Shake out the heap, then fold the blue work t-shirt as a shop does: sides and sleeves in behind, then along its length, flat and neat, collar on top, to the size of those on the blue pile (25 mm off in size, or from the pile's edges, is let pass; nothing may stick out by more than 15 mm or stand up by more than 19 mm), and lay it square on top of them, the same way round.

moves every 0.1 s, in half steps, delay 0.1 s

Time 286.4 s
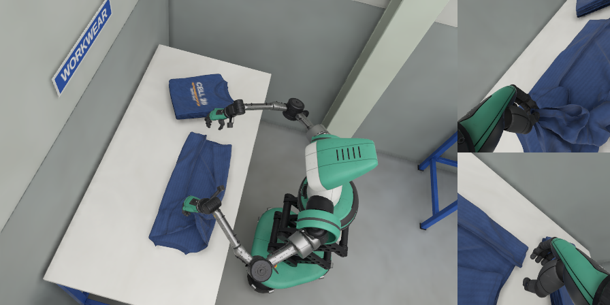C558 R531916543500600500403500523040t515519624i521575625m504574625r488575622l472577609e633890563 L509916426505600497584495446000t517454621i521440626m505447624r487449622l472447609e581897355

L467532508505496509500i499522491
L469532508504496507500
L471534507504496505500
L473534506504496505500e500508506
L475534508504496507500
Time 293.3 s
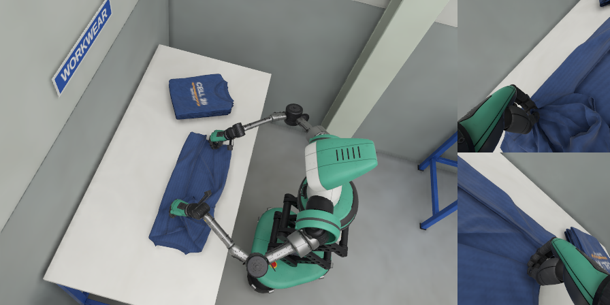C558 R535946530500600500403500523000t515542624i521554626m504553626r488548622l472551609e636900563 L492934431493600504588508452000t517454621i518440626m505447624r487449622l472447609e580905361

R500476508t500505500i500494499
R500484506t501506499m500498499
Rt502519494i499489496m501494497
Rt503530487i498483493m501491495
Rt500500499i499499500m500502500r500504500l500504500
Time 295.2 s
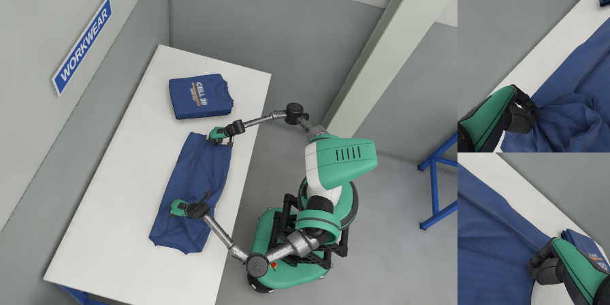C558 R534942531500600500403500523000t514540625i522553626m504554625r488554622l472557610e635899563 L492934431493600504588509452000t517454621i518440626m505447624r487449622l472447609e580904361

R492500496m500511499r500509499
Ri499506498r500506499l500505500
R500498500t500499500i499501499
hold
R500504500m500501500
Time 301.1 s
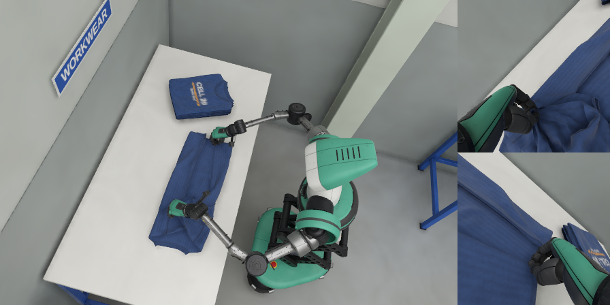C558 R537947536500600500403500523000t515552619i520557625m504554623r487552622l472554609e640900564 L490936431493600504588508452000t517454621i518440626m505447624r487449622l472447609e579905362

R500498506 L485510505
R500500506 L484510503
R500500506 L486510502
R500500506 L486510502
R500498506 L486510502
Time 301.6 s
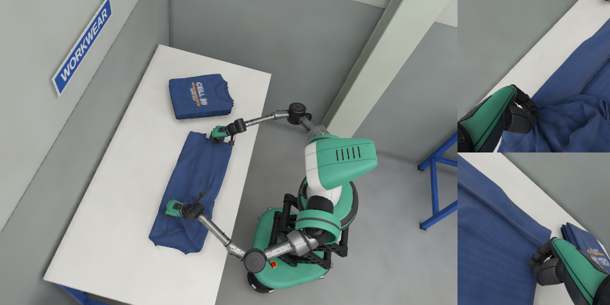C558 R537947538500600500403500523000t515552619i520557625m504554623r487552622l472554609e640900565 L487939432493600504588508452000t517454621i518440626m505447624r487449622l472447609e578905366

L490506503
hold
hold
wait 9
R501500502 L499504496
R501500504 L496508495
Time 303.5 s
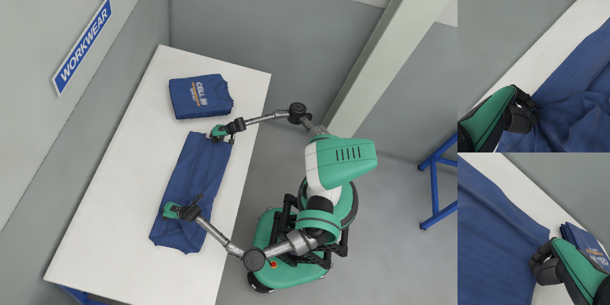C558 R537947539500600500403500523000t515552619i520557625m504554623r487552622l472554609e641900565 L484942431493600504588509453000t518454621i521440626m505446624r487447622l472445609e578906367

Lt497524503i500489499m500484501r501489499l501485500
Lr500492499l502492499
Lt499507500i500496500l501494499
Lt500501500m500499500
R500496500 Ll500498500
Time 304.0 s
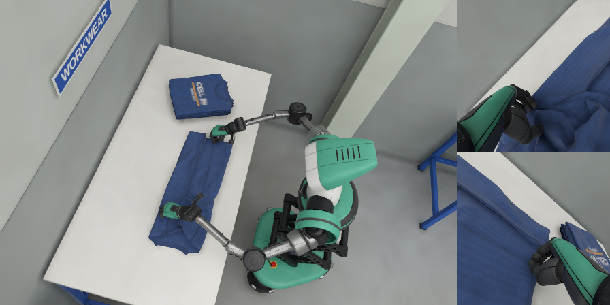C558 R537947539500600500403500523000t515552619i520557625m504554623r487552622l472554609e641900565 L484942431492600504588509452034t515478624i521430625m504429625r487430621l473428609e578906367

R500488500
R502478499
R502470499
R500468500 L502496499
R500470500 L500484500
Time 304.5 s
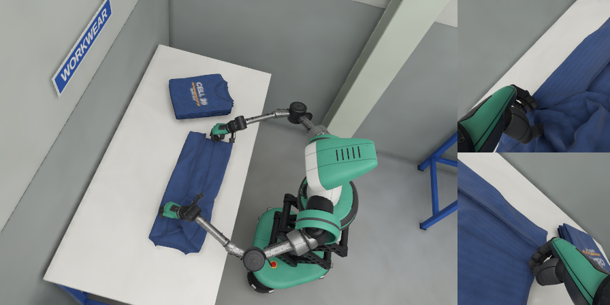C558 R537943539500600500403500523000t515552619i520557625m504554623r487552622l472554609e641899565 L484942431492600504588509452033t515477624i521429625m504429625r487429621l473427609e578906367

R500470500t500482506i501503501m500506502r500508500l500504500e499484503 L497468499
R501462504t500477506i501508501m500511502r500513500l500512500 L496458499
R500452506t500474505i501513500m500517502r500517500l500517500 L497456499500502500500
R498450507t500481502i501513500r500511500 L501458491499510498500
R496448508t500489500m500508500r500509500l501509500 L502458480499518498500
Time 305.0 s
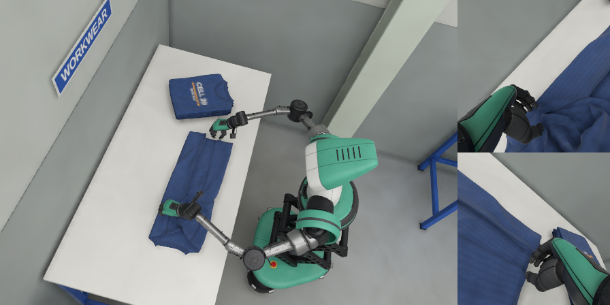C558 R537934540500600500403500523022t515529624i521566626m504567626r487566622l472568610e640896566 L483934431492600504587509452033t515477624i521429625m504429625r487429621l473427609e577903368

R499450509l501505500 L502458472497524499500
R500448508 L504458472497524497500
R500450508 L506458473499526496500
R499452509 L506464471499526496500
R497468505 L506468465497528497500
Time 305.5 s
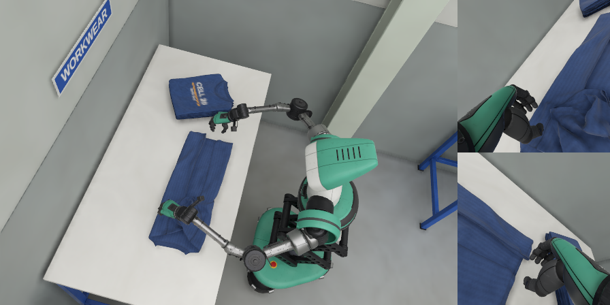C558 R536921542500600500403500523036t515521624i521572626m504572625r487573622l473574610e639892566 L484924424495600504575506434033t515477624i521429625m504429625r487429621l473427609e576899366

L508472460497528497500
R502500499 L511476455497530497500
L510480453497530497500
L510482453497532497500
R500500500 L510480453497532497500
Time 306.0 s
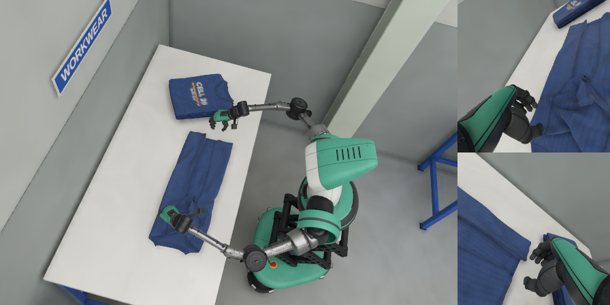C558 R536919543500600500403500523036t515521624i521572626m504572625r487573622l473574610e638891566 L487917414498600502556503417033t515477624i521429625m504429625r487429621l473427609e575894365

L512482452495532497500
L511482455495528497500
L508488470497518499500
hold
hold
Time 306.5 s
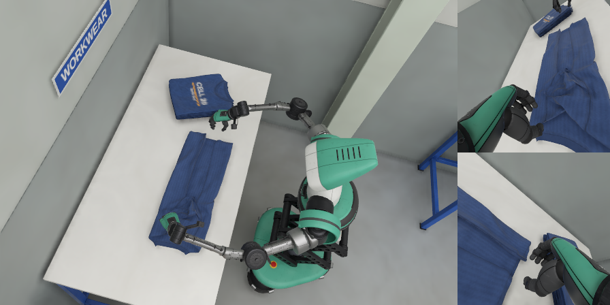C558 R536919543500600500403500523036t515521624i521572626m504572625r487573622l473574610e638891566 L489914404500600500537500407033t515477624i521429625m504429625r487429621l473427609e574889366

hold
hold
Lt515492500i501488501m500496502r500499501
Lt539475493i502462496m499475504r499486502l499496500
Lt550456478i504441482m500450499r498461499l495487499
Lt536443462i504447477m500437486r497443488l490466489
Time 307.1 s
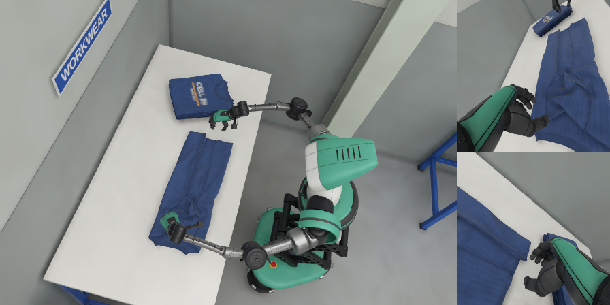C558 R536919543500600500403500523036t515521624i521572626m504572625r487573622l473574610e638891566 L489914404500600500537500407040t543463622i522404625m504413629r487421623l472425609e574889366

Lt503441455i504465476m501450479r497449480l490462482
Lt492462470r498470482l494470482
Lt488481485i501494493m500489491r499487489
Lt494494496m500491491r499491491l499493493
L503502501500498500500t495498501i500499499l499495495
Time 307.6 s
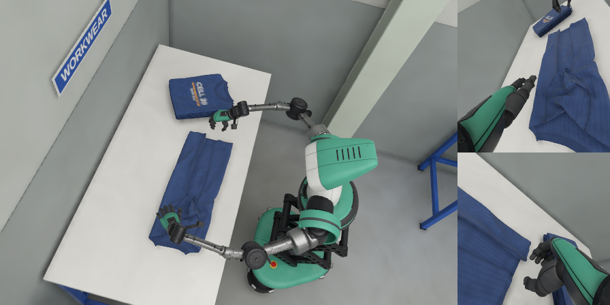C558 R536919543500600500403500523036t515521624i521572626m504572625r487573622l473574610e638891566 L489914404500600500537500407028t559398575i527357598m504352608r483360603l462381590e574889366

L512512513504488505500
L523524526509476510500t498499500
L533534532512470513500e550556424
L533534534515470514500
L534534536514470512500
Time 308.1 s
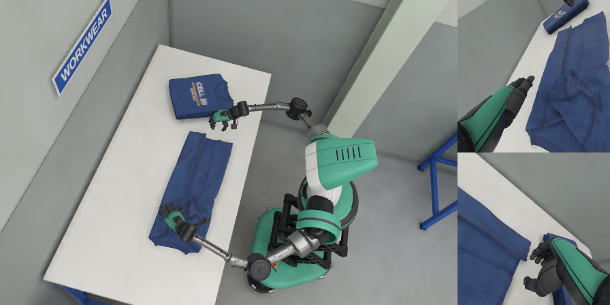C558 R536919543500600500403500523036t515521624i521572626m504572625r487573622l473574610e638891566 L493919409493600505551508414030t556396575i527357597m504347602r482355598l461377585e580897357

L533532538514470512500
L535534539514470512500t501500500
L535536537515470514500
L535536537515470514500
L533536538514470512500t499500500
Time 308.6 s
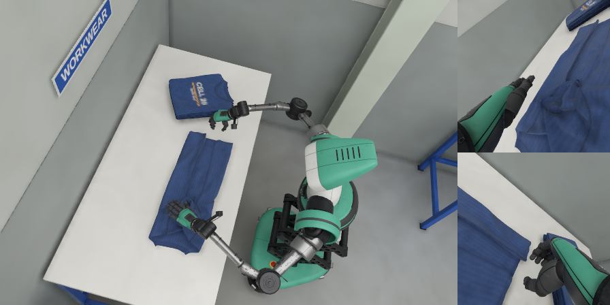C558 R536919543500600500403500523036t515521624i521572626m504572625r487573622l473574610e638891566 L500928418479597514570525433030t557397574i527357597m504347602r482355598l461377585e591904344

L533534540514470512500
L533534538512470513500t498499500
L532536536512470513500
L529536533512470513500t499500500e518544511
L523538528510474512500t499500500
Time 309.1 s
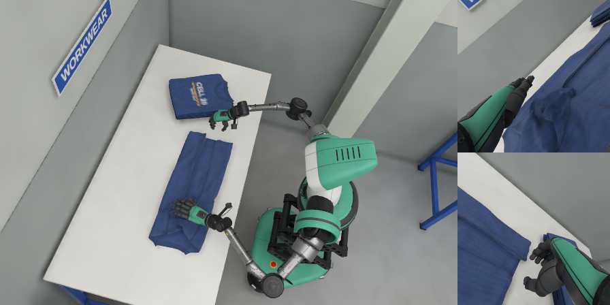C558 R536919543500600500403500523036t515521624i521572626m504572625r487573622l473574610e638891566 L508937427465592517582539457029t555396574i527357597m504347602r482355598l461377585e598912342

L517538522505478509500t501500500
L512540519504482507500t501500500
L511540515502484506500
L511542515502484506500
L510538514500484506500t501500500
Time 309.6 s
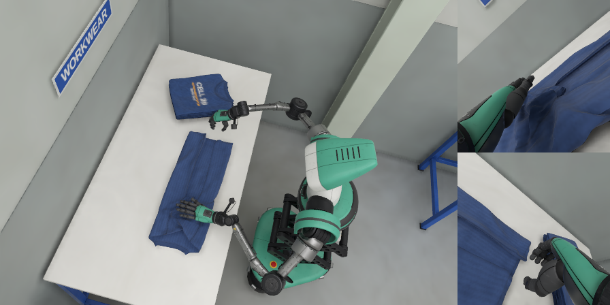C558 R536919543500600500403500523036t515521624i521572626m504572625r487573622l473574610e638891566 L511947433456589514585546474030t556396574i527357597m504347602r482355598l461377585e602923347

L507526508501490504500
L503510503501496502500
Lt499500500
hold
hold
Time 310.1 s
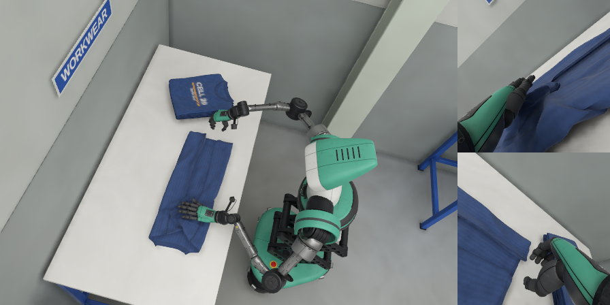C558 R536919543500600500403500523036t515521624i521572626m504572625r487573622l473574610e638891566 L512951434453587512585548479030t558397574i527357597m504347602r482355598l461377585e604928351

L498506501
L496514501t497499500
L494520502t499500500
L494518502t501500500
L494518502t501500500
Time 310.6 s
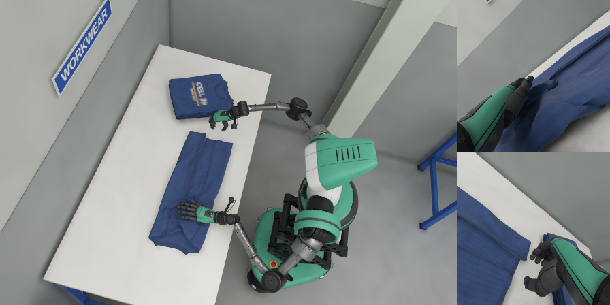C558 R536919543500600500403500523036t515521624i521572626m504572625r487573622l473574610e638891566 L512954434453588512585548479030t555396574i527357597m504347602r482355598l461377585e604929351

L494518502
L494518500
L494516500e499500503
L496518499e497500503
L496516501
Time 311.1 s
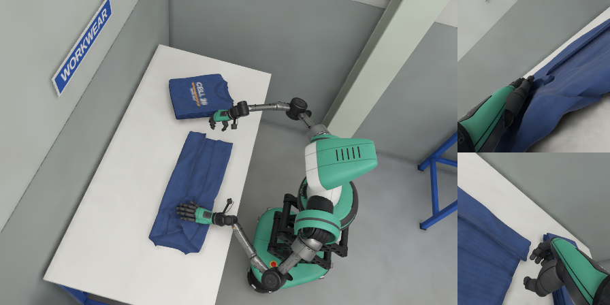C558 R536919543500600500403500523036t515521624i521572626m504572625r487573622l473574610e638891566 L510959435453588512585548479030t556396574i527357597m504347602r482355598l461377585e604930353

L499512503
L498504501
hold
hold
L500502500
L500504500
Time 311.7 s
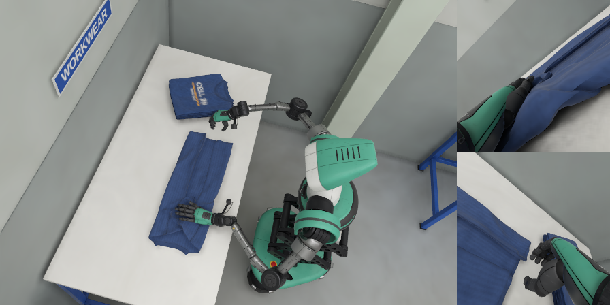C558 R536919543500600500403500523036t515521624i521572626m504572625r487573622l473574610e638891566 L509961435453587512585548479030t556396574i527357597m504347602r482355598l461377585e604931353

L500506500
L500506500
L500508500
L500506500
L500504500
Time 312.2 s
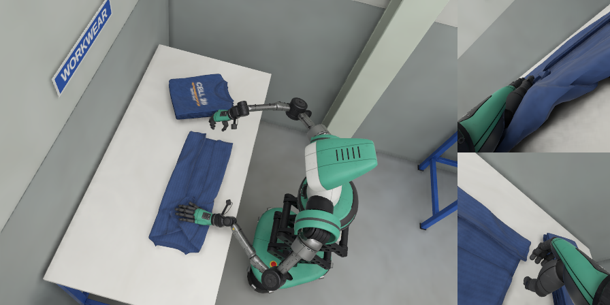C558 R536919543500600500403500523036t515521624i521572626m504572625r487573622l473574610e638891566 L509962435453587512585548479030t556396574i527357597m504347602r482355598l461377585e605931354

hold
hold
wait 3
L500488500
L501474502
L502466506
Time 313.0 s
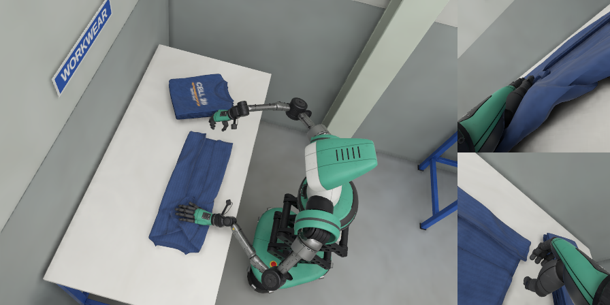C558 R536919543500600500403500523036t515521624i521572626m504572625r487573622l473574610e638891566 L509961435453587512585548479030t556396574i527357597m504347602r482355598l461377585e605931354

L505468511
L512474519
L517476528
L524478537
L526478542
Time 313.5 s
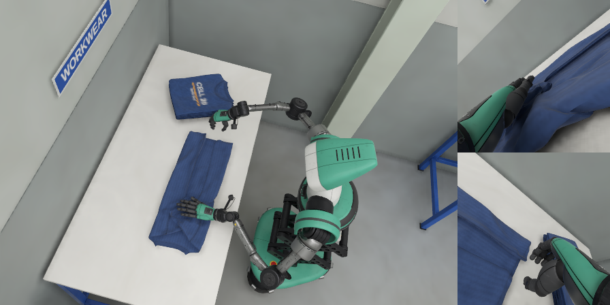C558 R536919543500600500403500523036t515521624i521572626m504572625r487573622l473574610e638891566 L512955439453587512585548479030t556396574i527357597m504347602r482355598l461377585e603931355

L526480544
L526482544e490508528
L528482544e490508528
L526482542500498500500e491508530
L517488526e494508521
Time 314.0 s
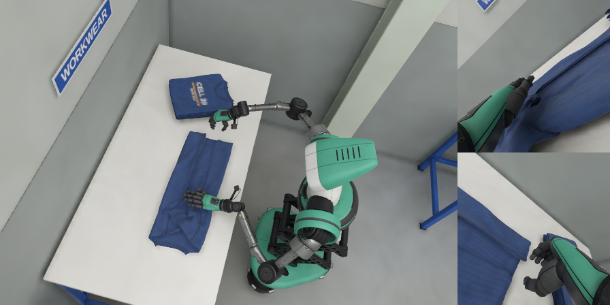C558 R536919543500600500403500523036t515521624i521572626m504572625r487573622l473574610e638891566 L519950450453587512585548479030t556396574i527357597m504347602r482355598l461377585e601934361

hold
hold
hold
hold
L519506513
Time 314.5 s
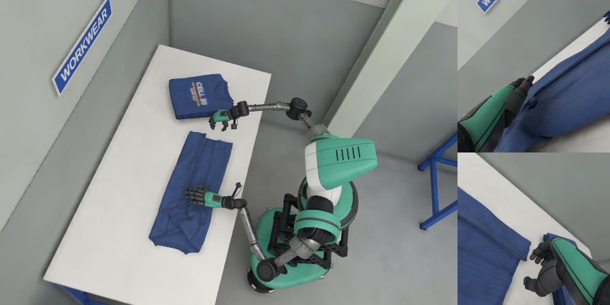C558 R536919543500600500403500523036t515521624i521572626m504572625r487573622l473574610e638891566 L520949453453587511585548480030t556396574i527357597m504347602r482355598l461377585e600935364

L535512527
L549516535
L547514536
L549514535
L546516534
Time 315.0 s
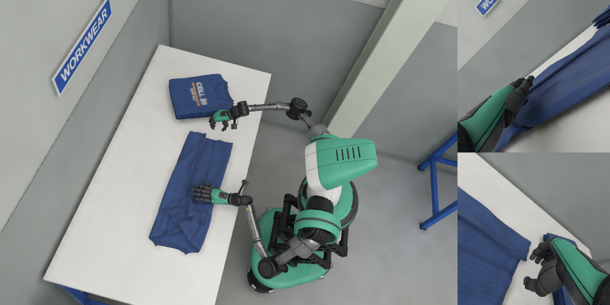C558 R536919543500600500403500523036t515521624i521572626m504572625r487573622l473574610e638891566 L529952460453587512585549479030t556396574i527357597m504347602r482355598l461377585e603938368

L543516531
L538518528
L528520523e508508512
L520524519
L513526515
